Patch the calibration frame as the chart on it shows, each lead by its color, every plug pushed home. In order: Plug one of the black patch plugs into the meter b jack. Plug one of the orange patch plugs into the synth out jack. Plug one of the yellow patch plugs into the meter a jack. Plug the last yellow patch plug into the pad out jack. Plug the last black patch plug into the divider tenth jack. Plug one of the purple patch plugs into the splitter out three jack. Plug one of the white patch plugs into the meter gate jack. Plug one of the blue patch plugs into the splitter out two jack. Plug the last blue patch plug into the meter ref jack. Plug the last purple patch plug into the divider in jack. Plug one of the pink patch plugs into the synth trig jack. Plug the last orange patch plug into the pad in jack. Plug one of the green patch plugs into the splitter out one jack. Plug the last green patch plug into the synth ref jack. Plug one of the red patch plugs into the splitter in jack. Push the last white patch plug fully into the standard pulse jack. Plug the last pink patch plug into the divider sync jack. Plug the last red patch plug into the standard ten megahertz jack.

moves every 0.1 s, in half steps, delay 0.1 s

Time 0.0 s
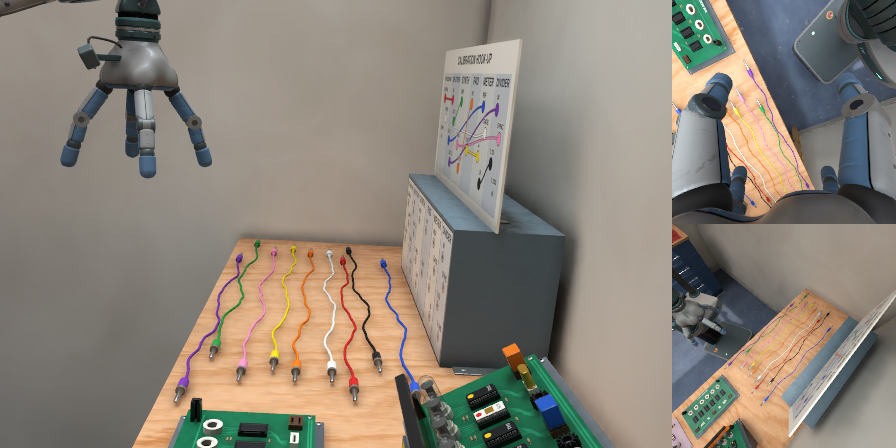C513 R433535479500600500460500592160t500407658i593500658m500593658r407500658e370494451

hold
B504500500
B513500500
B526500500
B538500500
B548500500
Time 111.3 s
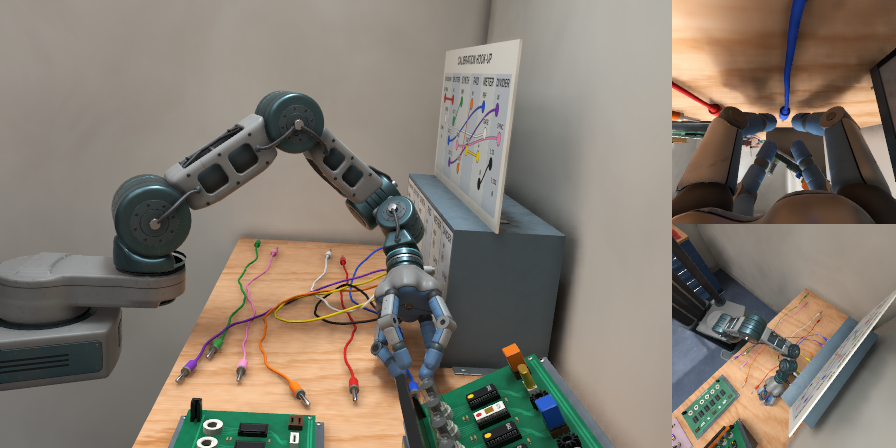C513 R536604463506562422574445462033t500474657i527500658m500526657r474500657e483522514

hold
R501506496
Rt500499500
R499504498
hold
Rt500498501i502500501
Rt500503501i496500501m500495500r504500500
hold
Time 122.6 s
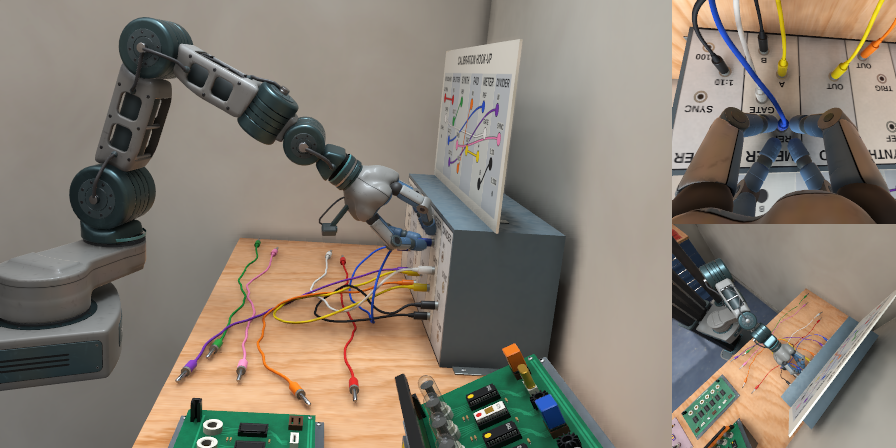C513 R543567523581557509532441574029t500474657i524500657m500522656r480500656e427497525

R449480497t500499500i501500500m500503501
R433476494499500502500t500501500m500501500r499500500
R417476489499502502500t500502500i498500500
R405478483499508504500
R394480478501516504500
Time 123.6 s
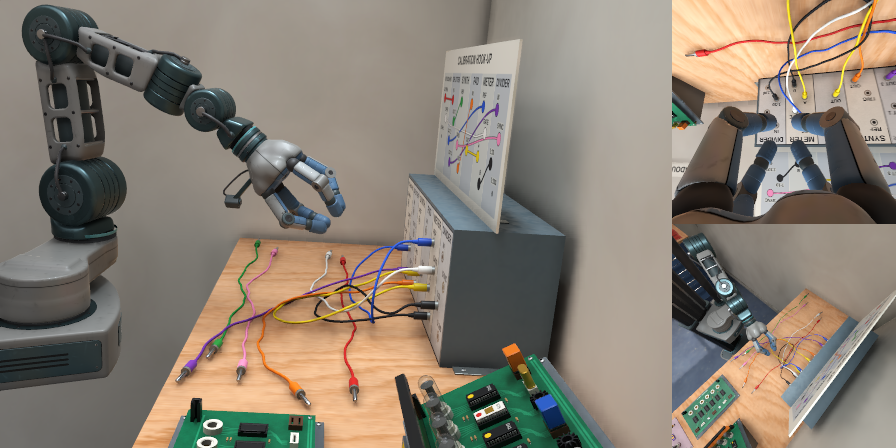C513 R499560512578561486555444561033t500474658i526500658m500526657r473500657e384494533

R438516464500550506500
R442516465501550504500
R446516465501548504500
R452518466501548502500
R456520466501550502500
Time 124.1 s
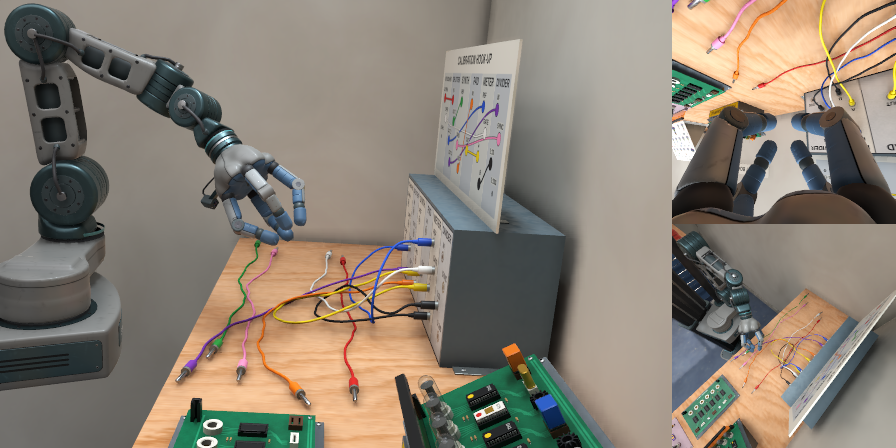C513 R483564502563565457578446532033t500474658i526500658m500526657r473500657e377494530

R458524466499550502500
R461526465499548502500
R461526465499548502500
R462528465500548500500
R467532465500546500500
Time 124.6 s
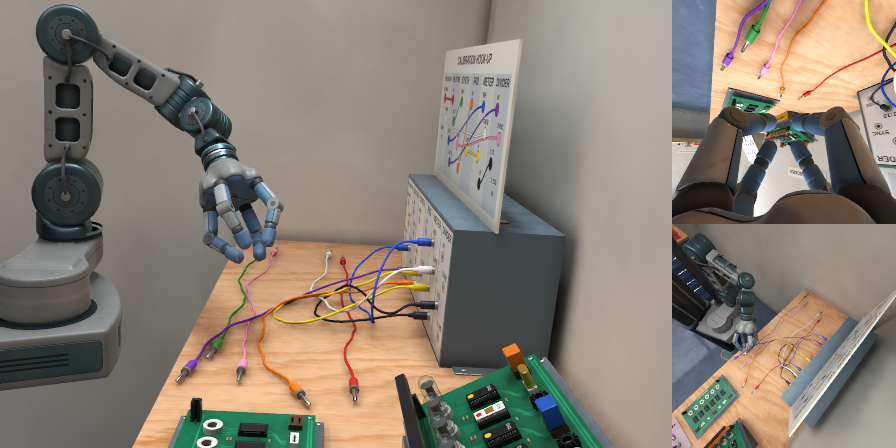C513 R471571493538566435584446495033t500474658i526500658m500526657r473500657e388494532

R469532463500546500500
R467534463500548500500
R467540463499548502500
R469544459499546502500
R471550458500544500500
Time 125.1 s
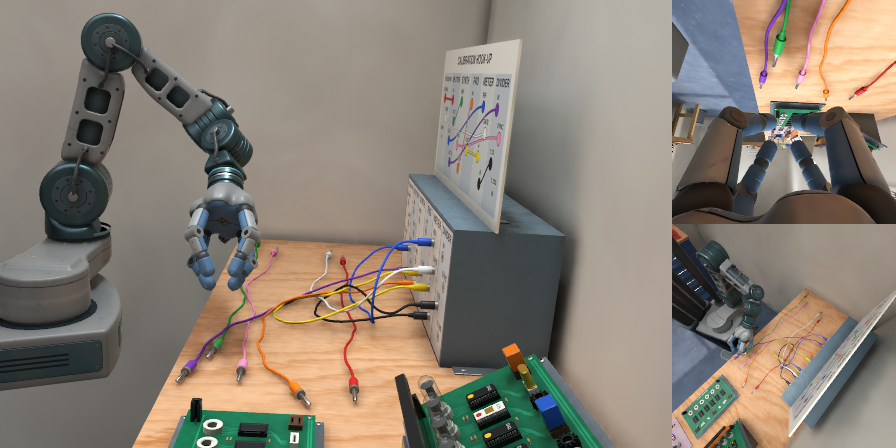C513 R462580483508566425575447461033t500474658i526500658m500526657r473500657e405496536

R469556457500540500500
R472562460500530500500
R479560466502518501500e548524487
R486554479
R491540489
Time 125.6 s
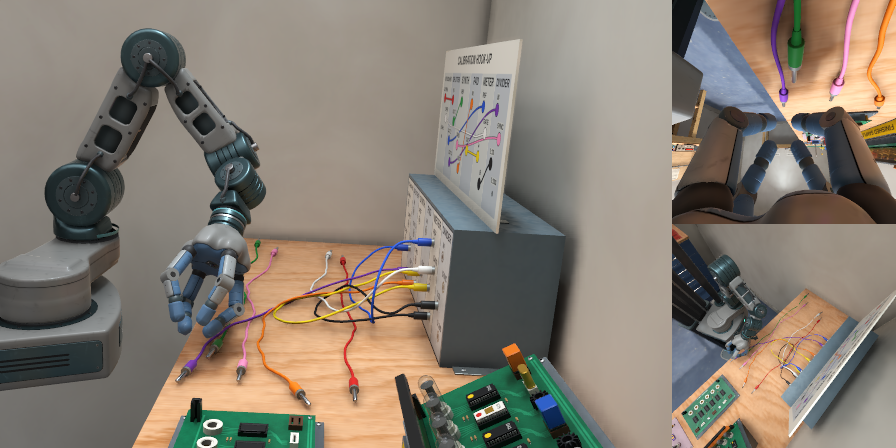C513 R454595472487566426561447442033t500474658i526500658m500526657r473500657e423501534

R497522497
R500506500500500500500
hold
hold
R503518490
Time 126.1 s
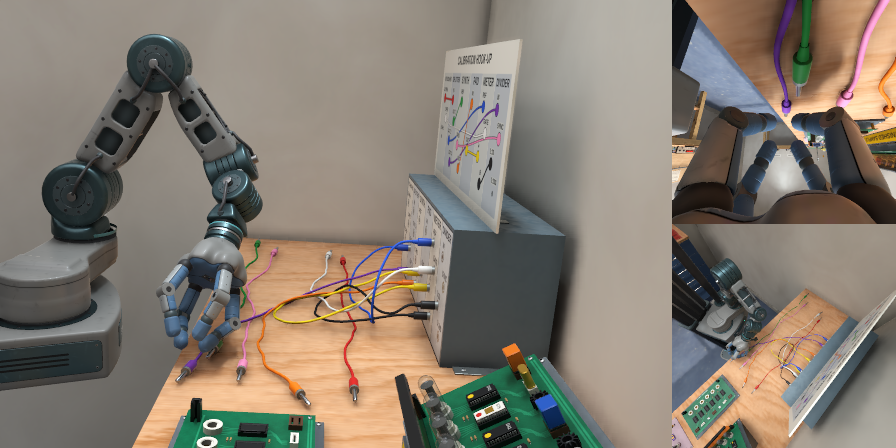C513 R454599472487566426561447442033t500474658i526500658m500526657r473500657e426503533

R503534484
R503536484
R499528489
R498516493
hold
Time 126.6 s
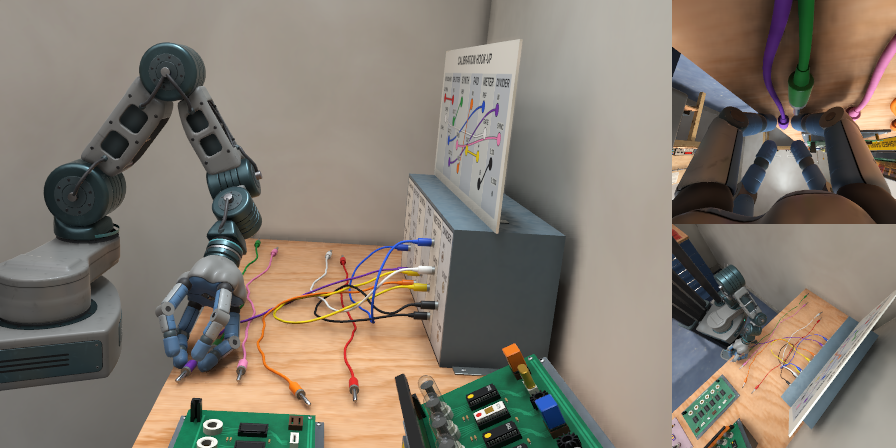C513 R454606469487566426561447442032t500475657i525500657m500526657r473500657e432506532

hold
Rt500497501i503500501
Rt500503501i497500501m500495500r505500500
hold
Rt500504500i496500500r505500500
Rt500499500i501500500m500495500r505500500
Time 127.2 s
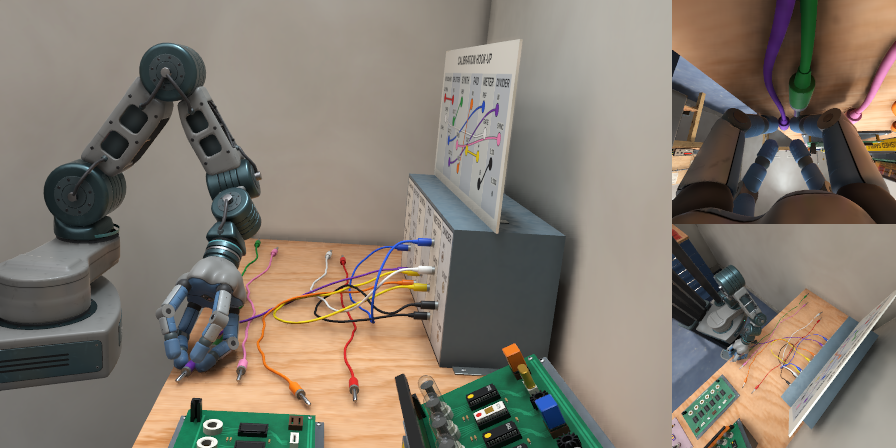C513 R454607469487566426562447442025t500478657i522500657m500523657r476500657e432506532

Rt500502499i497500499m500497499r503500499
Rt500509496i487500494m500488494r512500494
Rt500515493i477500488m500480488r520500488
Rt500516492i476500487m500480488r520500488
Rt500509495i485500492m500495497r505500497
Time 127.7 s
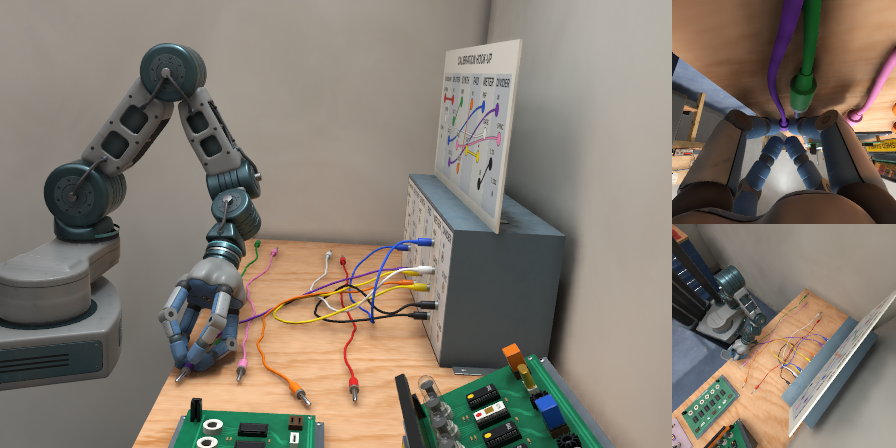C513 R454607469487566426562447442010t500481656i519500656m500511652r489500653e432506532

Rt500506498i491500496m500501501r499500501
hold
Ri490500495
Rr501500499
hold
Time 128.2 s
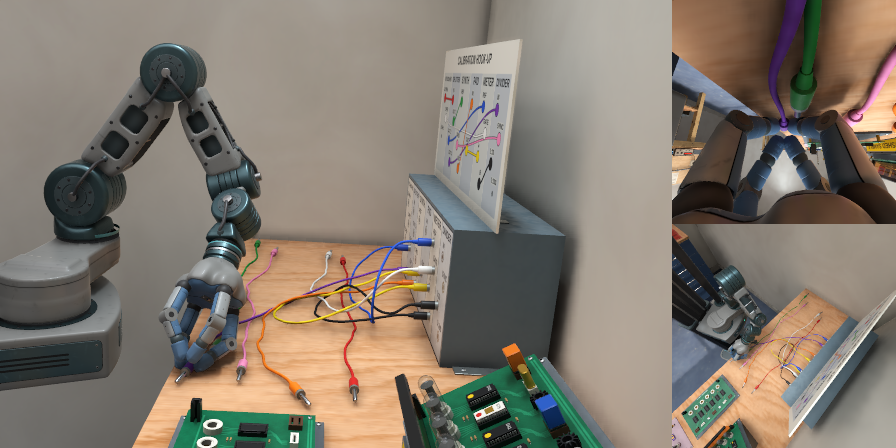C513 R454607469487566426561447442011t500481657i519500657m500512653r488500653e432506532

R500496500t500507496i489500494m500498498r503500498
R500492500
R500484500
R502476501m500498499r502500499
R503460503
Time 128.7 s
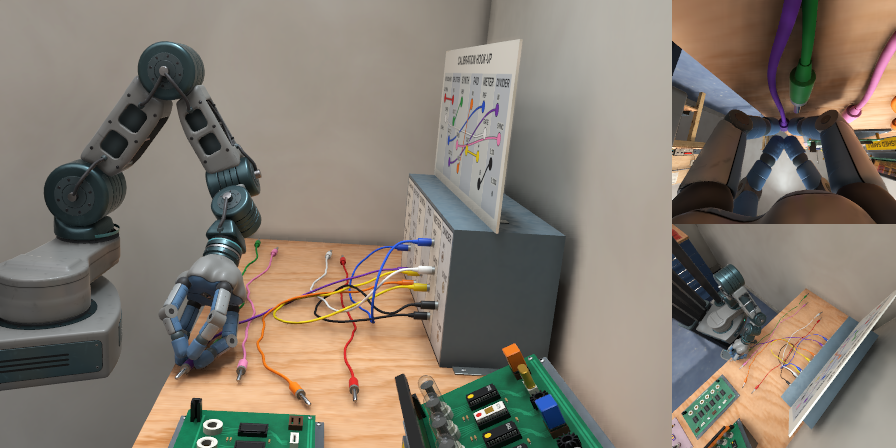C513 R454605469487566426561447442011t500481656i519500656m500511652r489500652e431505532

R508448509500496500500
R522442517500484500500
R537442524500472500500
R548448527500462500500
R551456526500454500500
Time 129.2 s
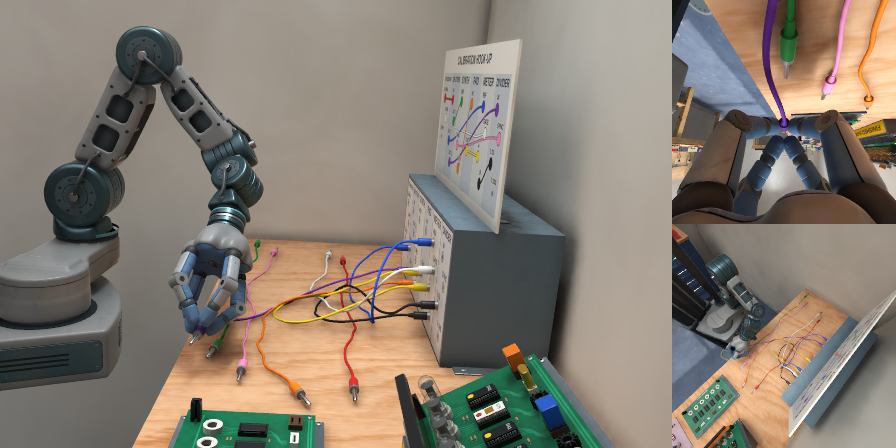C513 R459592472495566425567447449011t500481656i519500656m500511652r489500652e420500533

R551462524500452500500
R551466524500452500500t500509496i486500493m500495498r505500498
R551470524502452501500t500511495i483500491m500492496r508500496
R549474523502452501500t500507497i489500495m500498499r502500499
R552474522500452500500t500509496i486500493m500496498r504500498
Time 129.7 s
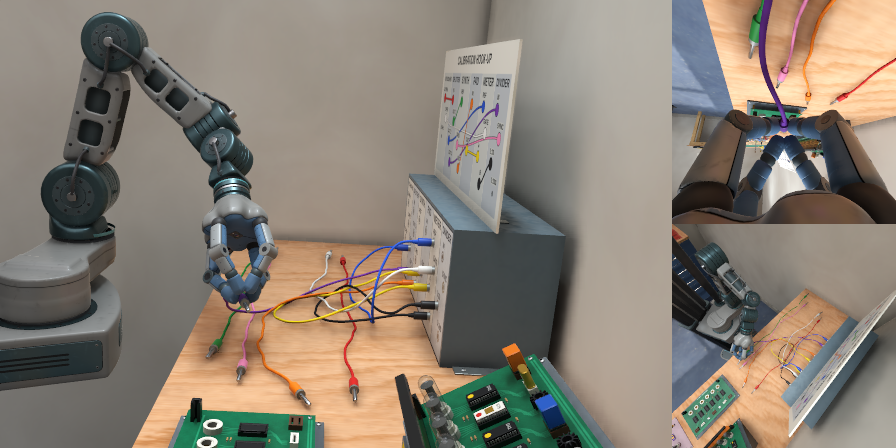C513 R473582479526567430583447481010t500481656i518500656m500510652r490500652e405495533

R552476522500452500500t500511495i483500491m500493496r507500496
R554478523502452501500t500513493i480500489m500490494r510500494
R554478523502452501500t500514492i477500487m500488492r512500492
R556478521500452500500t500516491i475500485m500486491r514500491
R558478522501452498500t500516491i474500484m500485490r515500490
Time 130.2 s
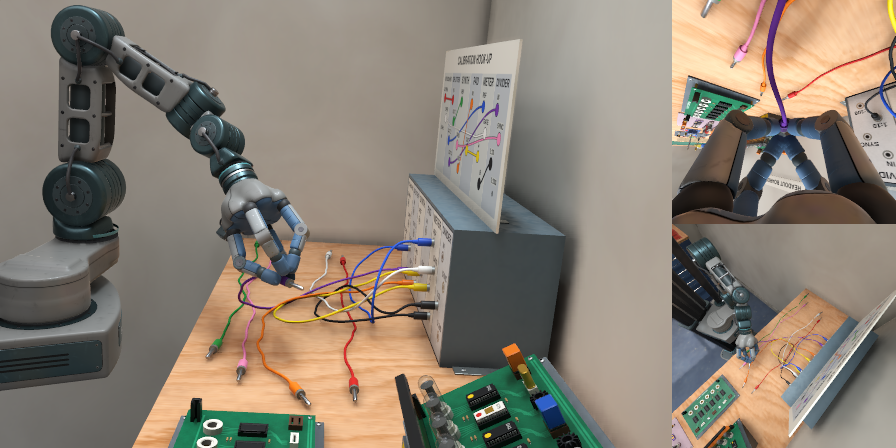C513 R488576485553567448584448517008t500482656i518500656m500510652r490500652e396494532

R561480521501452498500
R563480521502450501500t500516491
R568482523502450501500
R572480524502452501500
R580482525500452500500
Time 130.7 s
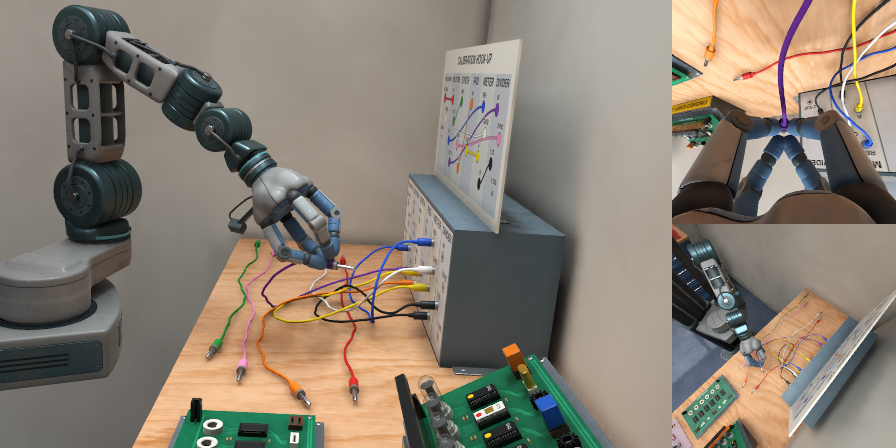C513 R504570492570567475568448551008t500482656i518500656m500509651r491500651e399494531

R589484525501454498500
R591490524502464499500
R583496521502478501500e569514465
R570502517502490501500
R553506512
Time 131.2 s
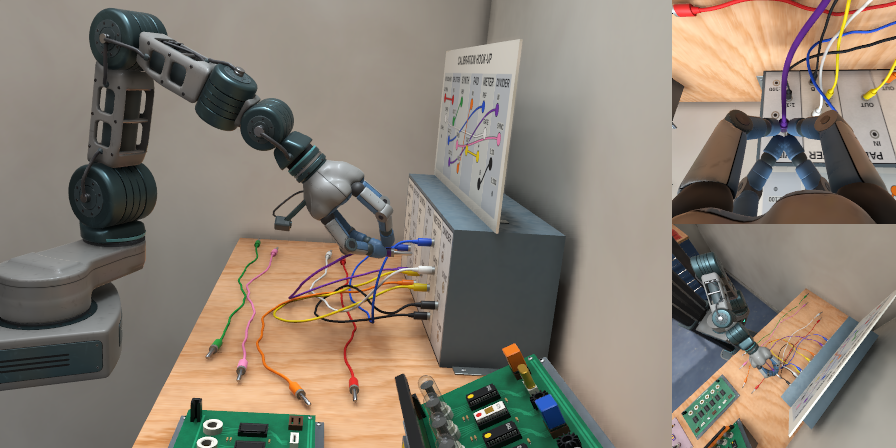C513 R527566499574567500547448571008t500482656i518500656m500509651r491500651e417495523

R533506502t500515492i476500486m500487492r513500492
R513504500t500513494i479500488m500490494r511500494
Rt500508497i487500494m500498499r502500499
Rt500506497i490500495m500500501r501500500
R502500501m500499500r501500500
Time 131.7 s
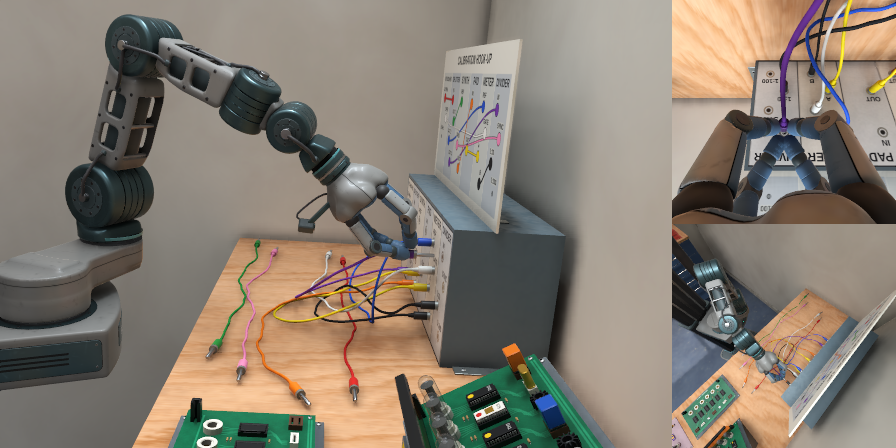C513 R534567501574567501546447571009t500482656i518500656m500510652r490500652e423497521

hold
R502500501500498500500
R511502499500496500500
R517502499499496502500
R519500500
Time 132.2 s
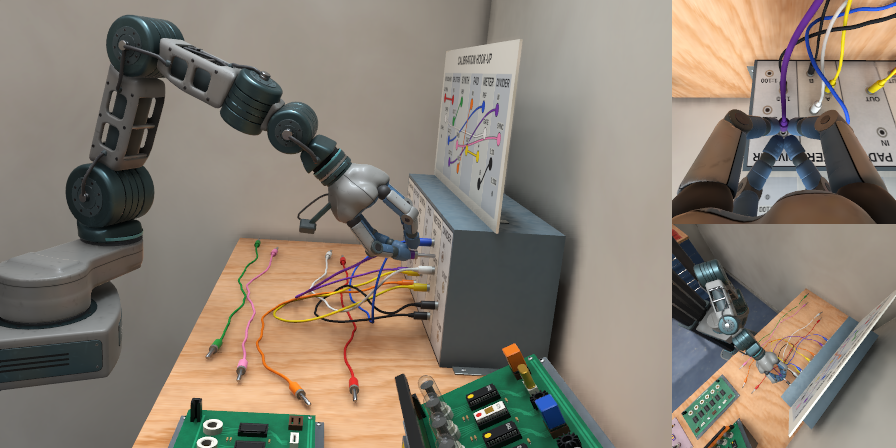C513 R535567501574567502545447572011t500481656i518500656m500511653r489500653e424497521

R516500501500498500500
R516500501
R515500500
hold
hold
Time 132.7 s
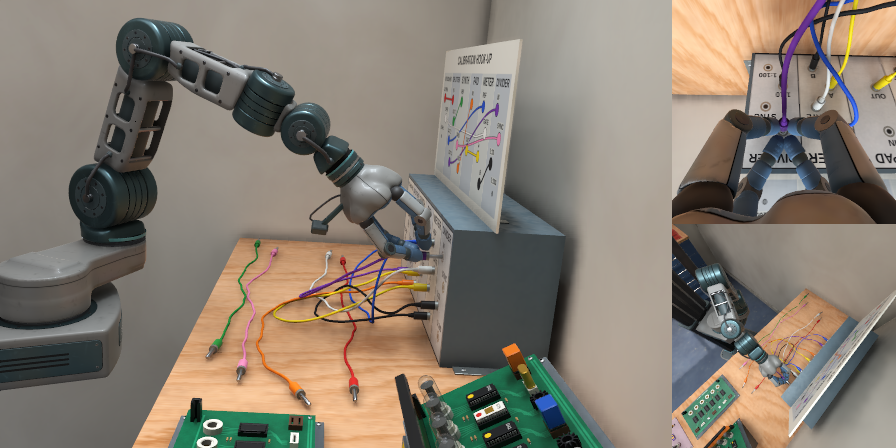C513 R539567501574567503544448573011t500481656i518500656m500511653r489500653e428498519

R500500500
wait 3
R502500499t500509496i486500493m500495497r505500497
R506500500t500512494i481500490m500491494r509500494
R513500500501500498500i481500489m500490494r510500494
R515500500499500496500t500512494i481500489
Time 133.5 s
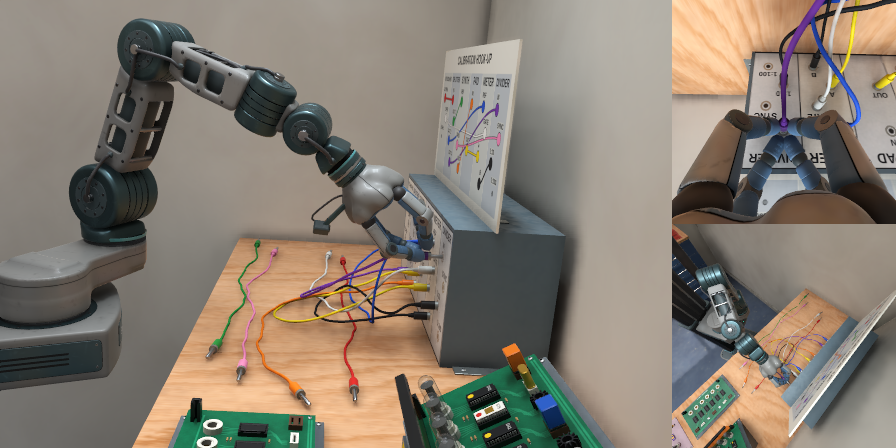C513 R540567501574567503544448573010t500481656i518500656m500510652r490500652e429498519

R519500500500500492500t500515492i477500486m500487492r513500492
R519500500502500488500t500518490i473500483m500483489r517500489
R521500500500500485500t500521488i469500479m500479485r521500485
R523500501500500485500t500523486i465500475m500476482r524500482
R523500501500500487500t500526484i462500471m500473478r527500478
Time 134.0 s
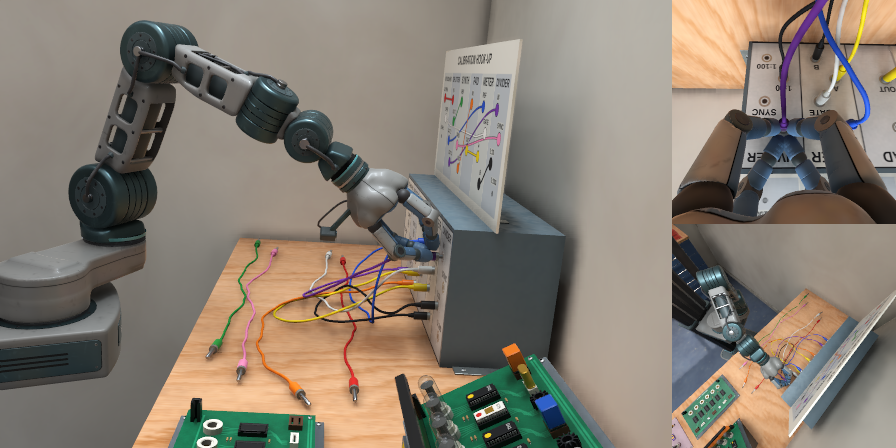C513 R543567501578562504541444573007t500482655i517500656m500509651r491500652e430499518

R523498501t500527483i461500469m500472477r529500476
R521498500500500494500
hold
hold
R513500500t500525484i463500471r528500477
